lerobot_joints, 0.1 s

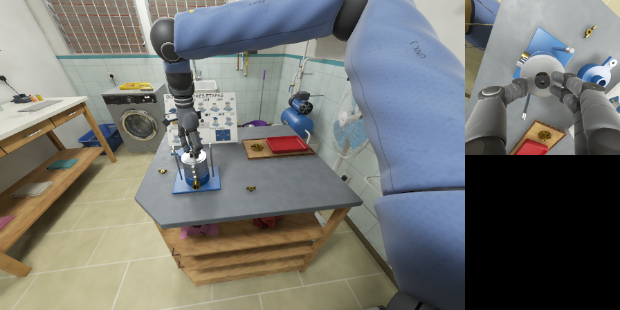R joints 124 19 -104 108 -77 29 155, 670 31 165, 0 0 -100, 92 40 1, 29, tips 0 -27 177, 15 25 178, -15 25 178. Torso joints 495. Base. Head -12 36. Camera 142 -21 507, 79 -16 -59, -20 -98 0
{"j1.pos": 123.7, "j2.pos": 18.5, "j3.pos": -104.0, "j4.pos": 107.7, "j5.pos": -77.5, "j6.pos": 29.0, "j7.pos": 155.1, "grip.pos": 19, "thumb_x.pos": 0.0, "thumb_y.pos": -26.6, "thumb_z.pos": 176.7, "index_x.pos": 15.2, "index_y.pos": 24.7, "index_z.pos": 177.8, "middle_x.pos": -15.2, "middle_y.pos": 25.1, "middle_z.pos": 178.3, "t1.pos": 495.1, "forward.pos": 0.0, "left.pos": 0.0, "turn_left.pos": 0.0, "pan.pos": -11.5, "tilt.pos": 35.5}

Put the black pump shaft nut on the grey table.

{"j1.pos": 123.7, "j2.pos": 18.6, "j3.pos": -103.9, "j4.pos": 107.7, "j5.pos": -77.5, "j6.pos": 29.0, "j7.pos": 155.2, "grip.pos": 19, "thumb_x.pos": 0.0, "thumb_y.pos": -26.3, "thumb_z.pos": 176.8, "index_x.pos": 15.2, "index_y.pos": 24.0, "index_z.pos": 177.7, "middle_x.pos": -15.2, "middle_y.pos": 25.2, "middle_z.pos": 178.2, "t1.pos": 495.1, "forward.pos": 0.0, "left.pos": 0.0, "turn_left.pos": 0.0, "pan.pos": -11.4, "tilt.pos": 35.5}
